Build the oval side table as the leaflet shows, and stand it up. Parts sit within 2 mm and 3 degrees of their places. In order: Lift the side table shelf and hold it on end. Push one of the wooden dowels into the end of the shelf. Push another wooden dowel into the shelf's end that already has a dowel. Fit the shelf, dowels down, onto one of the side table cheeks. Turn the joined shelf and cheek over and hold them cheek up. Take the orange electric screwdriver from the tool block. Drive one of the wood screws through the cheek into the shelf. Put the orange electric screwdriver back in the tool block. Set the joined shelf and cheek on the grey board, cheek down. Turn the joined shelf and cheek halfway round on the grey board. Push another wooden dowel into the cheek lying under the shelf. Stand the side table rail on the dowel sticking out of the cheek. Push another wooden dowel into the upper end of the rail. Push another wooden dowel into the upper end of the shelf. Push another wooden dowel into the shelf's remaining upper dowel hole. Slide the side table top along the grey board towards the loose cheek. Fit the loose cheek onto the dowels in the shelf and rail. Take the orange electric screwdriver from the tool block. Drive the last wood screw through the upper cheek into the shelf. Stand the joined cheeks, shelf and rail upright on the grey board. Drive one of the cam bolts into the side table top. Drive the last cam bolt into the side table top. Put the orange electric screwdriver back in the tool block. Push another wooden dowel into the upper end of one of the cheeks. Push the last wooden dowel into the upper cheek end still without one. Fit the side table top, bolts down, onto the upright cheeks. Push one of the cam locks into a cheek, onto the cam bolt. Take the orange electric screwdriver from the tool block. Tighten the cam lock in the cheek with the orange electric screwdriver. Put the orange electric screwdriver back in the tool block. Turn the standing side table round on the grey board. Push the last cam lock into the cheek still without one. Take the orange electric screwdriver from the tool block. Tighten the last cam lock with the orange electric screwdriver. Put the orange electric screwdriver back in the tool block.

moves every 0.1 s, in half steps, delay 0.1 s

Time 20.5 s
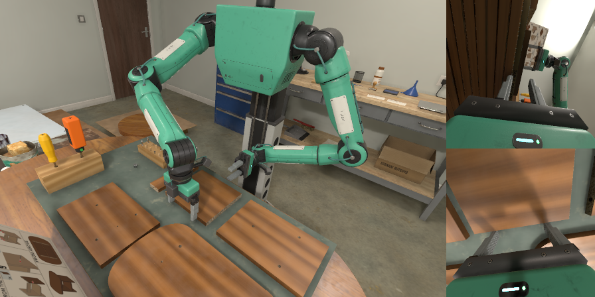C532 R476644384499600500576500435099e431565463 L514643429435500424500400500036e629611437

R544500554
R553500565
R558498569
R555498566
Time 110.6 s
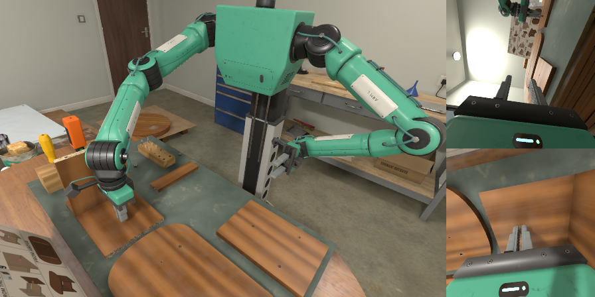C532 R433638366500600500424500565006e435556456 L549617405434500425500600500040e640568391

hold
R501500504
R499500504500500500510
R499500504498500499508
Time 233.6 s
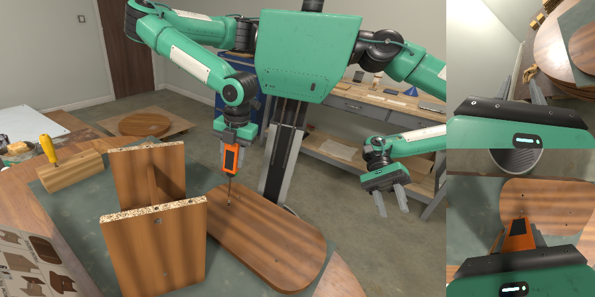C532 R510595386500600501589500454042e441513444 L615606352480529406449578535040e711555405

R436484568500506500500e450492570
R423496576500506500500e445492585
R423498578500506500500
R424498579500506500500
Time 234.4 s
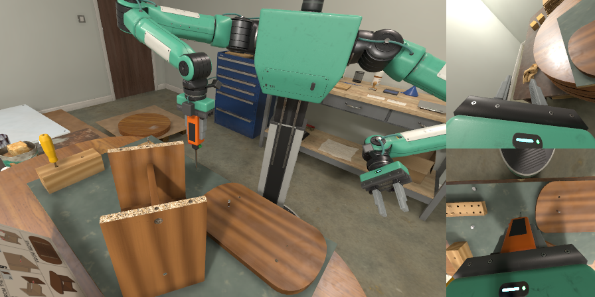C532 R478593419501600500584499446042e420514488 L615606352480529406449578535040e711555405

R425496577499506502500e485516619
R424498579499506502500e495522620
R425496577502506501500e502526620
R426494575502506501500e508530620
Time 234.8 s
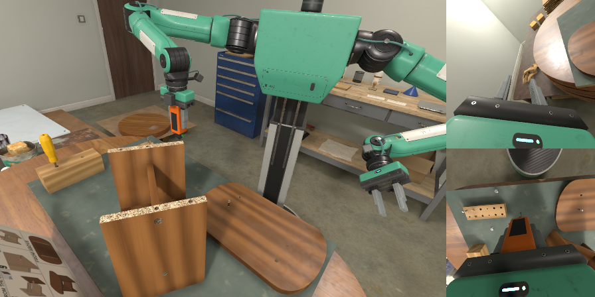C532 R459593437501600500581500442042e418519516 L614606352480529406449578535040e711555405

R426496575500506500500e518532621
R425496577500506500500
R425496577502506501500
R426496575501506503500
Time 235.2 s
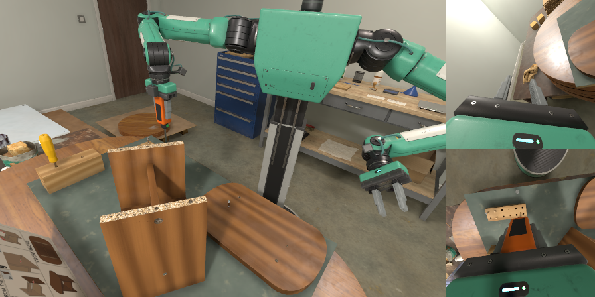C532 R444592452501600500579499439042e423527543 L614606352480529406449578535040e711555405

R428496574499506502500
R432494569
R439494560500504500500e536528558
R448496551502504501500e528524543
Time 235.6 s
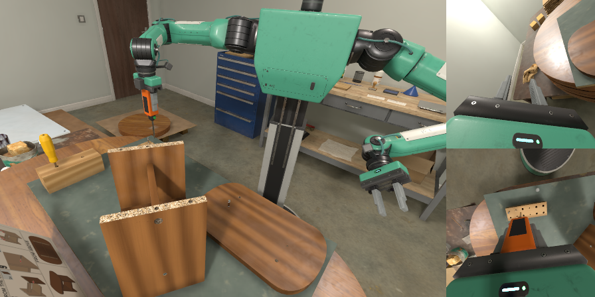C532 R427592469501600500576499435042e433534561 L614606352480529406449578535040e711555405

R460496540501504503500e522516530
R478496522
hold
R502496501500500500500
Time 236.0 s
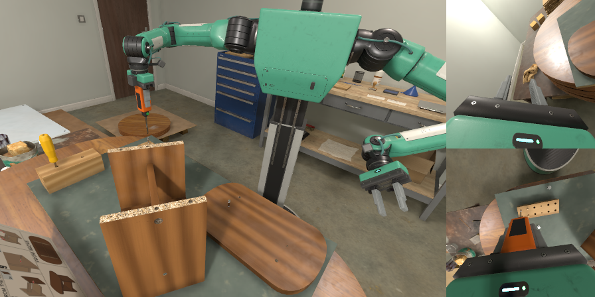C532 R423592473500600501575500434042e436536565 L614606352480529406449578535040e711555405

hold
hold
R502498501
R503502499
R503508499
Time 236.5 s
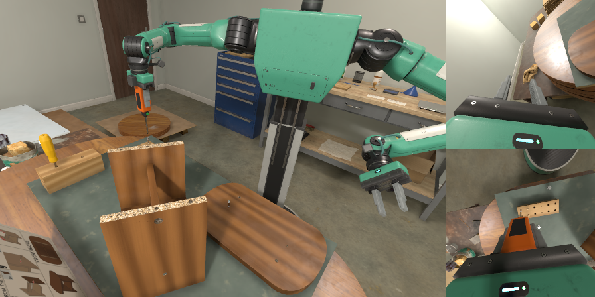C532 R423593473500600501575500434042e436536565 L614606352480529406449578535040e711555405

R502512501
R502510501
R502508501
R504506501
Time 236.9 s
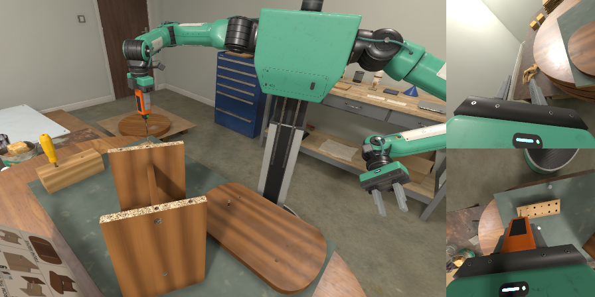C532 R422596472500600501575500434042e435535564 L614606352480529406449578535040e711555405

R503506503
hold
hold
hold
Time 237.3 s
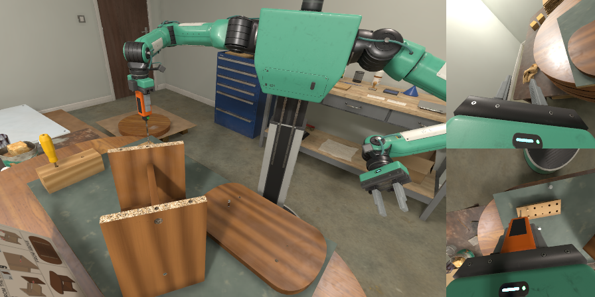C532 R423597472500600501575500434042e435535564 L614606352480529406449578535040e711555405

hold
R502494501
R502488501
R502482501
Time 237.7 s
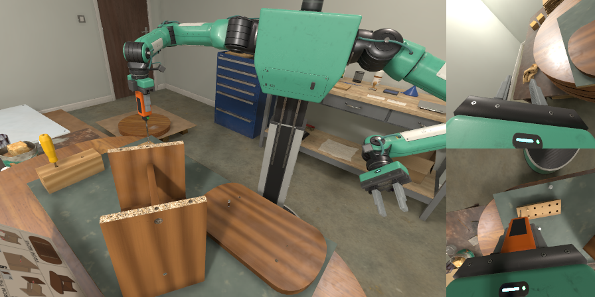C532 R423596472500600501575500434042e435535564 L614606352480529406449578535040e711555405

R504476501
R509462497
R517450486
R538448466e477492467
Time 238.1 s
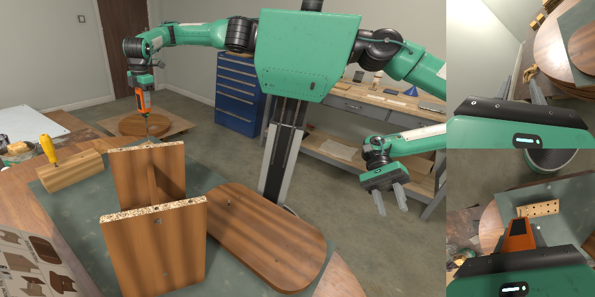C532 R424590471500600500575500434042e435535563 L614606352481529406449578535040e711555405

R561452446e465484447
R571462435
R576472432
R579484431
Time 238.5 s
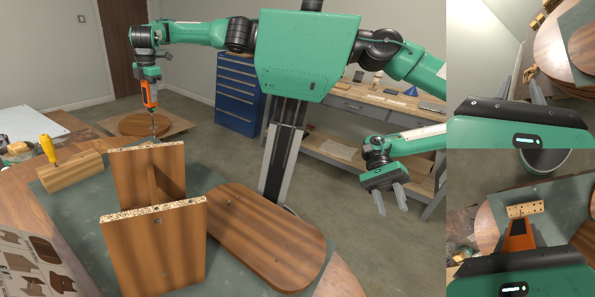C532 R437582459500600501575500434042e426529549 L614606352481529406449578535040e711555405

R577490430
R579496431
R579498429e474456385
R577500428e481454381
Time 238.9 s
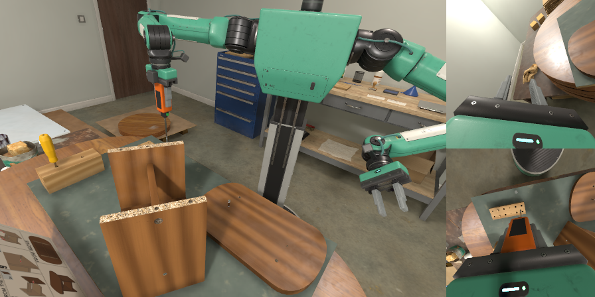C532 R456580441500600501575500434042e419520526 L614606352481529406449578535040e711555405

R577500428e488460379
R577500428e497466377
R577500428e507470374
R577500428e517470373
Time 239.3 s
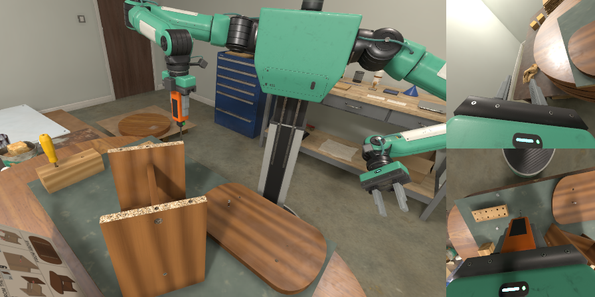C532 R473581425500600501575500434042e418512499 L614606352481529406449578535040e711555405

R577500428
R577500428
R577500428
R576500428
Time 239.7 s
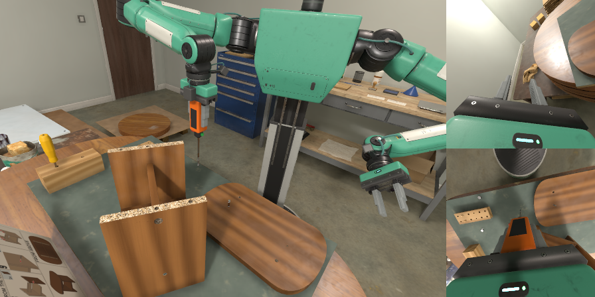C532 R490582409500600501575500434042e425508472 L615606352481529406449578535040e711555405

R576500428e550492394
R578500426e558490397
R577500428497500501500e563496402
R575500429e564500411
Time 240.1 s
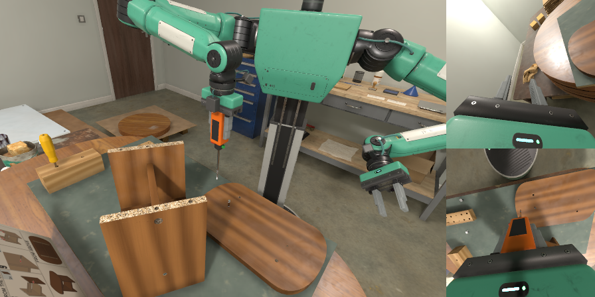C532 R505582394500600501575500434042e437506450 L615606352481529406449578535040e711555405

R575500429e566504418
R575500429e569508423
R573500429e574510427
R574502427e576512432
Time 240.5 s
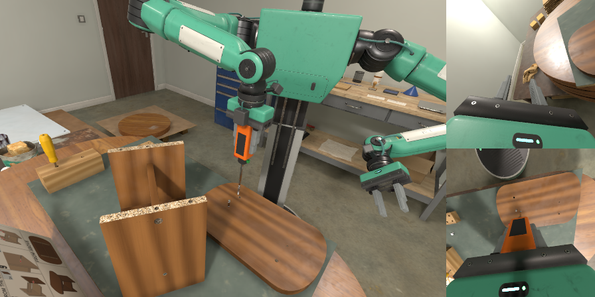C532 R523583378500600500576500434042e453507433 L615606352481529406449578535040e711555405

R576504428e579516437
R573512429e585524439
R570520432e585528445
R564528437e585530451
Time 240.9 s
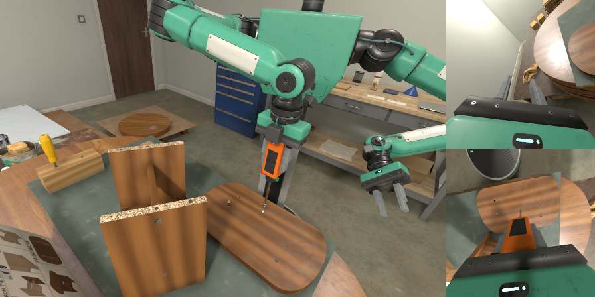C532 R542587360500600501575501434042e472511419 L615606352481529406449578535040e711555405

R558536443
R544532455
R528522471
R511510487
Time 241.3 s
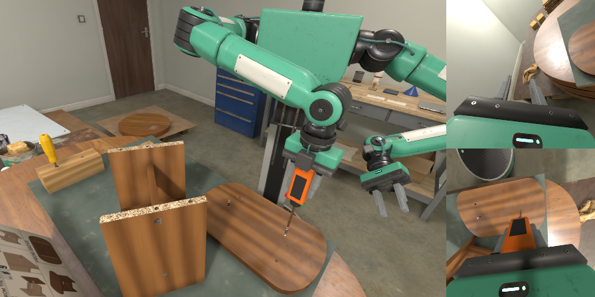C532 R553594350500600500575500434042e486518413 L615606352480529406449578535040e711555405

hold
hold
hold
hold
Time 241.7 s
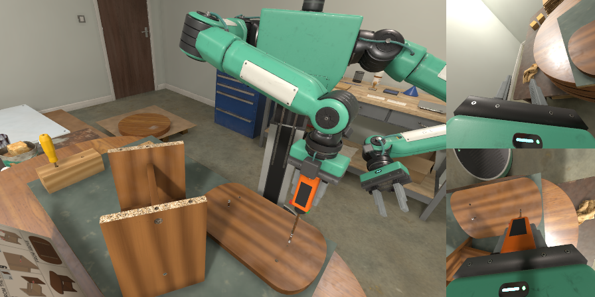C532 R553595349500600500576500434042e486518413 L615606352480529406449578535040e711555405

hold
hold
R497494501
hold
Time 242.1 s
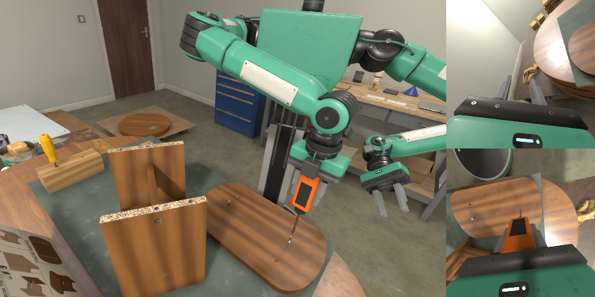C532 R553595349500600500576500434042e486518412 L615606352480529406449578535040e711555405

hold
hold
R498502506
R496508507
R496508505
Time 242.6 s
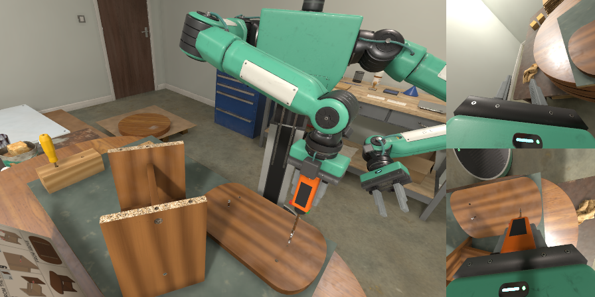C532 R553595349500600500576500434042e486519413 L615606352480529406449578535040e711555405

R499506504
hold
hold
hold
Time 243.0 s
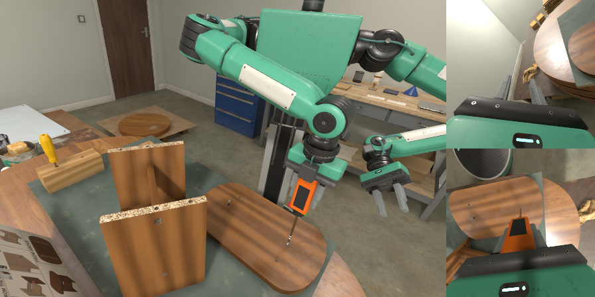C532 R552597349500600500576500434042e486520412 L615606352480529406449578535040e711555405

R499496504
R499498504
R499502504
R499504504
R499504504
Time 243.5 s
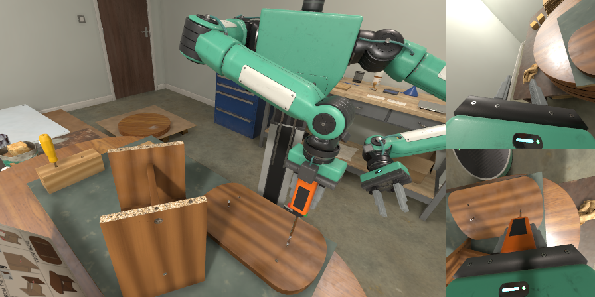C532 R552598350500600500576500434042e486520412 L615606352480529406449578535040e711555405

R499502504
R499500504
hold
hold
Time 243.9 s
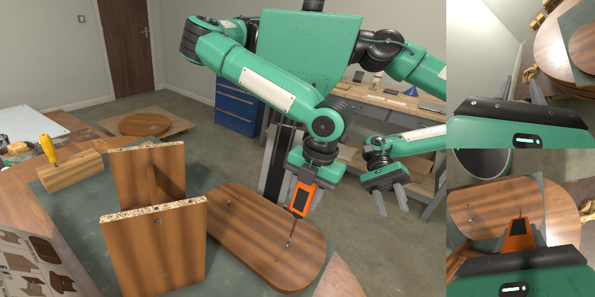C532 R552599350500600500576500434042e486521412 L615606352480529406449578535040e711555405

R499500502
R499504502
R499506504
R499508504
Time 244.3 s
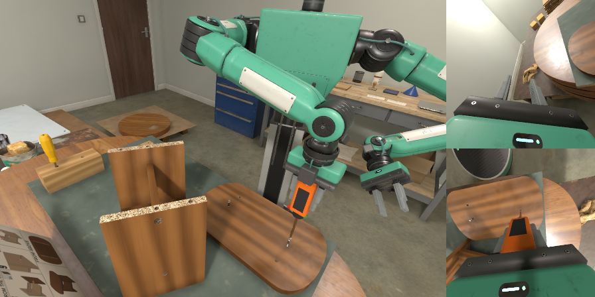C532 R553599349500600499575500434042e486521412 L615606352480529406449578535040e711555405

hold
R499510504
R499510504
hold
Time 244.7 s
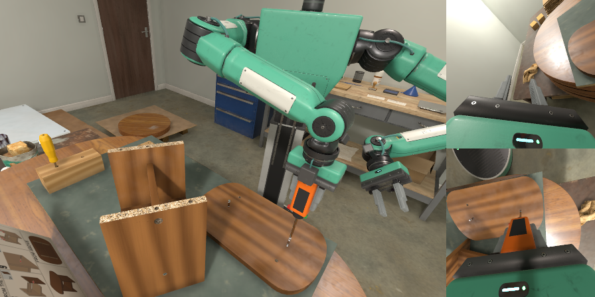C532 R553599350500600500576500435042e487521412 L615606352480529406449578535040e711555405

hold
hold
hold
R499510504
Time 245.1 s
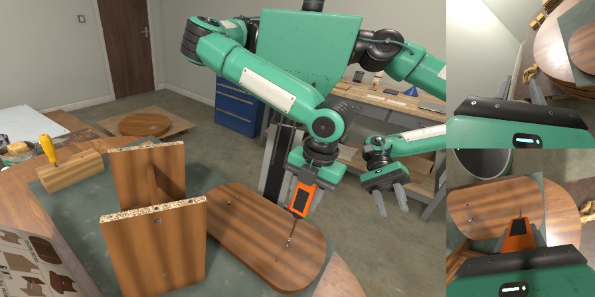C532 R553599350500600500576500435042e487521412 L615606352480529406449578535040e711555405

R499514504
R499516504
R499518504
hold
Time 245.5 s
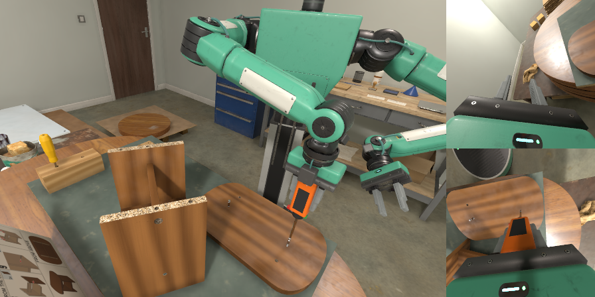C532 R553599350499600500576500435042e487521412 L615606352480529406449578535040e711555405

R497520503
hold
R499520504
hold
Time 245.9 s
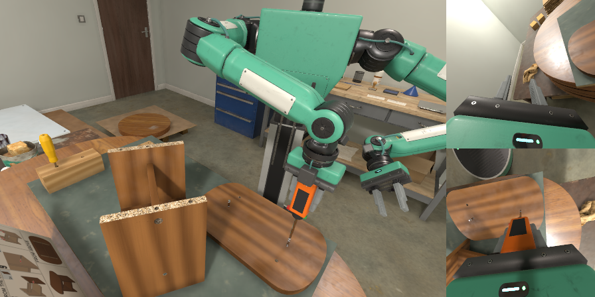C532 R552600350500600500576500435042e487522412 L615606352480529406449578535040e711555405

hold
R499518504501502498500
R499518504
R499518504
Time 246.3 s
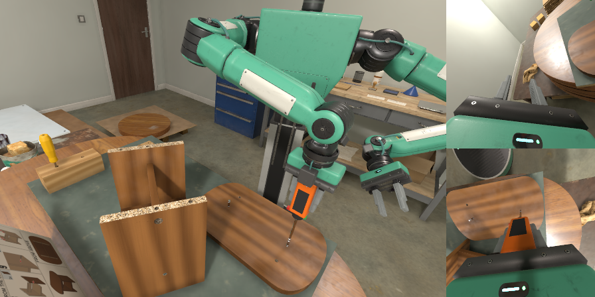C532 R552600350500600500576500435042e487522412 L615606352480529406449578535040e711555405

R499520504
hold
hold
hold
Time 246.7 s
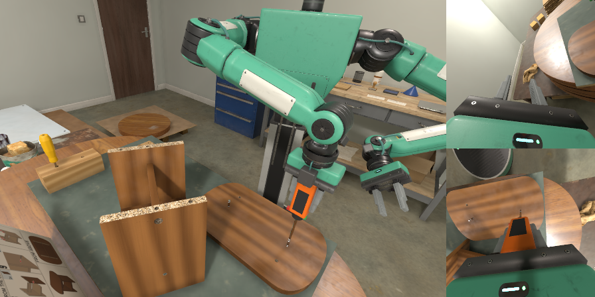C532 R552600350500600500576500435042e487522412 L615606352480529406449578535040e711555405

hold
R499520504
hold
hold
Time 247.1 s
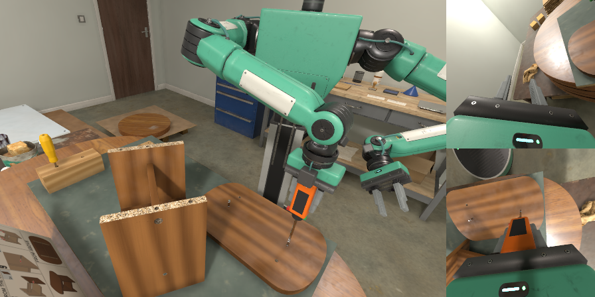C532 R552600350500600500576500435042e487522412 L615606352480529406449578535040e711555405

hold
R499520504
hold
R499520504
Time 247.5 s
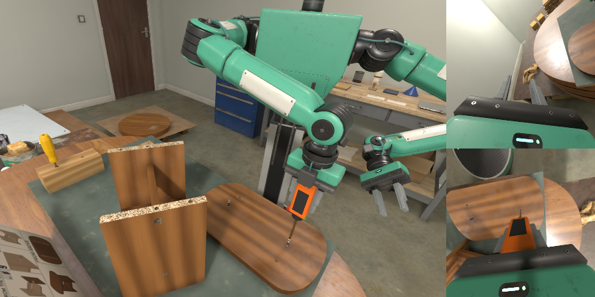C532 R553601350500600500576500435042e487522412 L615606352480529406449578535040e711555405

hold
R499520504
hold
R499522504
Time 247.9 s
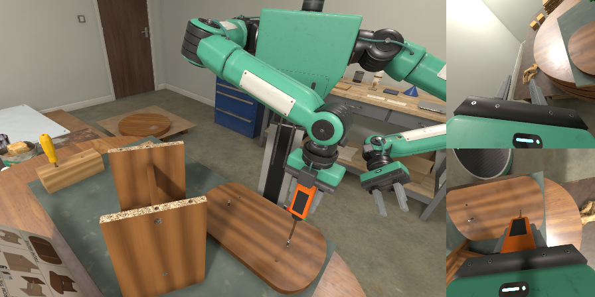C532 R553601350499600500576500435042e487522412 L615606352480529406449578535040e711555405

R499520504
hold
hold
hold
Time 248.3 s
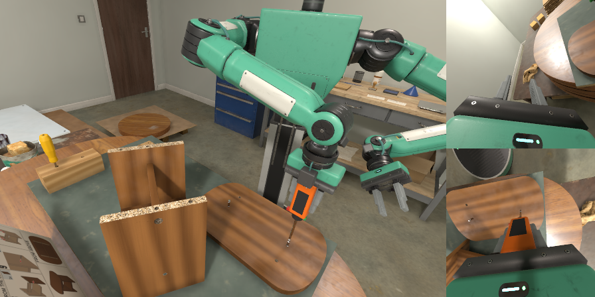C532 R553601349499600500576500435042e487522412 L615606352480529406449578535040e711555405

R499522504
hold
R499520504
hold
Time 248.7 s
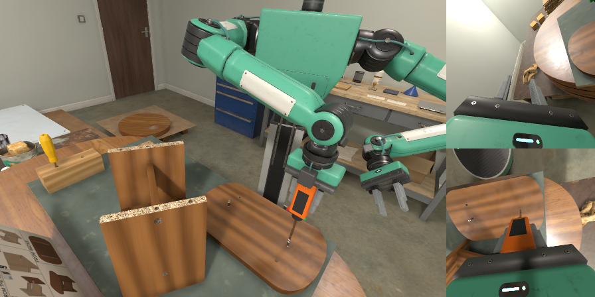C532 R553601350499600500576500435042e487522412 L615606352480529406449578535040e711555405

hold
R499520504
hold
hold
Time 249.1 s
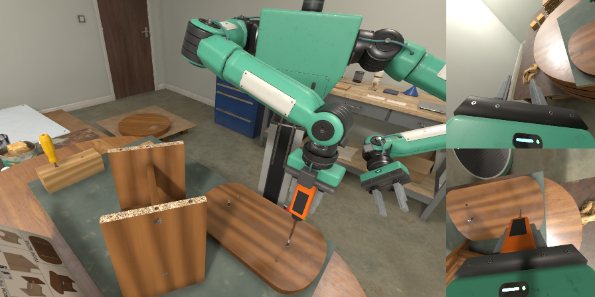C532 R553601349499600500576500435042e487522412 L615606352480529406449578535040e711555405

hold
hold
R499522504
hold
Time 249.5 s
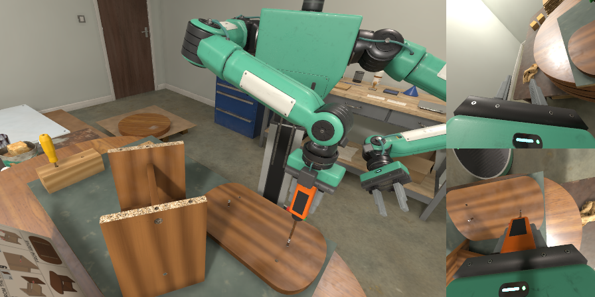C532 R553601349499600500576500435042e487522412 L615606352480529406449578535040e711555405

hold
hold
hold
hold
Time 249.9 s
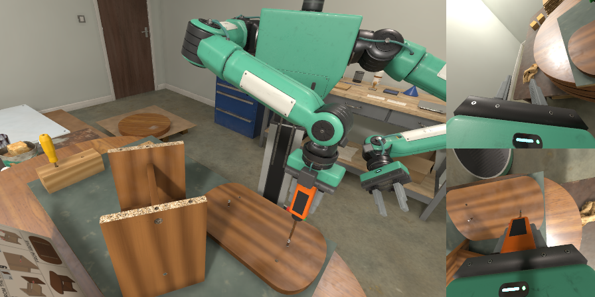C532 R553601349499600500576500436042e487522412 L615606352480529406449578535040e711555405

hold
R499520504
hold
hold
hold
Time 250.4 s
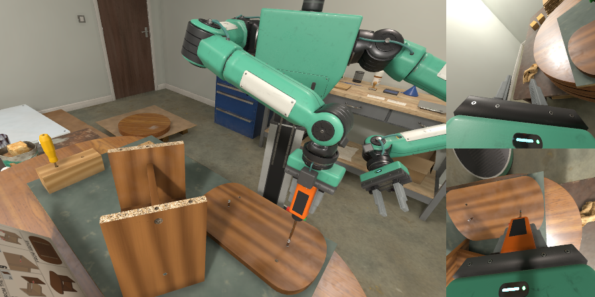C532 R553601349499600500577500436042e487522412 L615606352480529406449578535040e711555405

hold
hold
hold
hold
R499522504
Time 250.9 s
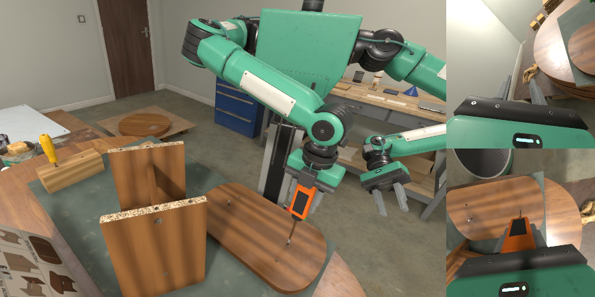C532 R553601349499600500576500435042e487522412 L615606352480529406449578535040e711555405

hold
hold
R499520504
hold
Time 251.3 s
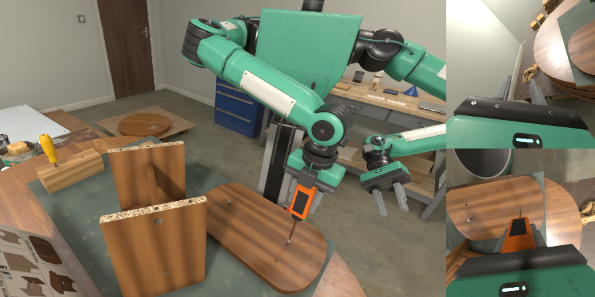C532 R553601349499600500576500435042e487522412 L615606352480529406449578535040e711555405

hold
hold
R499502504
R497482503
R494458505
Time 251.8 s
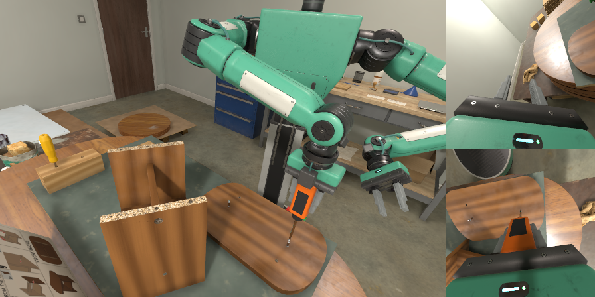C532 R552601349500600500576500435042e487522412 L615606352480529406449578535040e711555405

R488436511
R466422523
R442418530500502500500
R433418531500504500500
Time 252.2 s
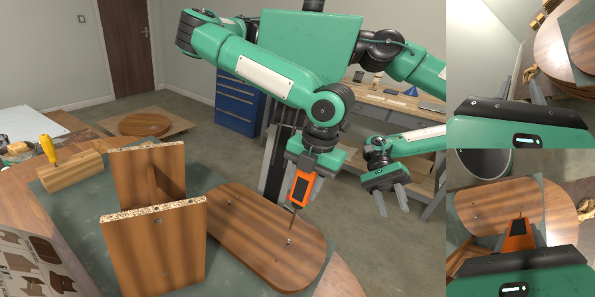C532 R547587352500600500575500434042e478513416 L615606352480529406449578535040e711555405

R431418531
R431420531500502500500
R433418531500502500500
R433418533502504501500e452456544
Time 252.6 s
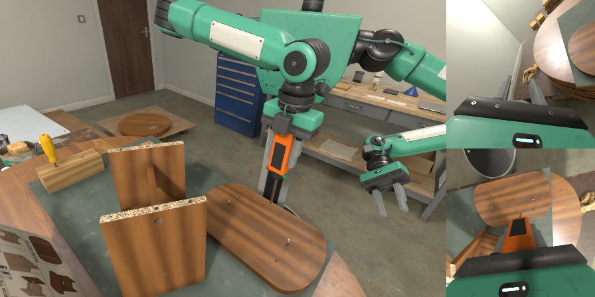C532 R531568359500600499574499432042e464503425 L615606352480529406449578535040e711555405

R433418533e456456545
R433418531500502500500
R431416531500502500500
R429420532500504500500
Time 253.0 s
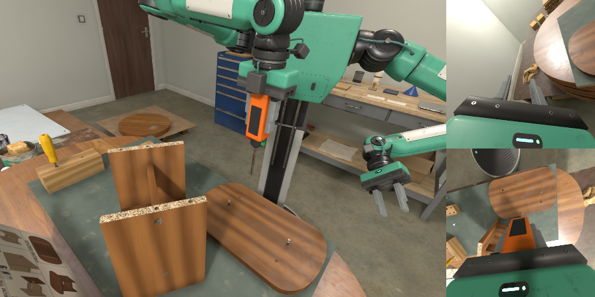C532 R518552364500600500572499431042e454495436 L615606352480529406449578535040e711555405

R428422534
R421434538500504500500
R414448540e456486557
R406470544502504501500e455492561
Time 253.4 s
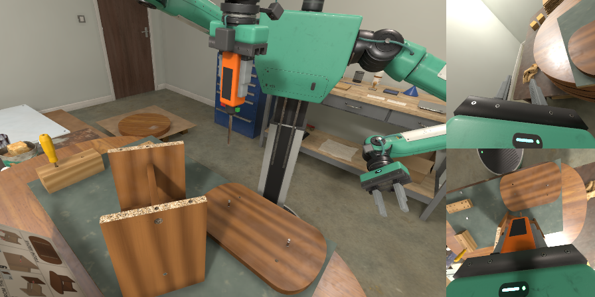C532 R501537371501600500570499429042e444490449 L615606352480529406449578535040e711555405

R404490545502504501500
R404510545500504500500
R404524545500504500500
R406530544500504500500
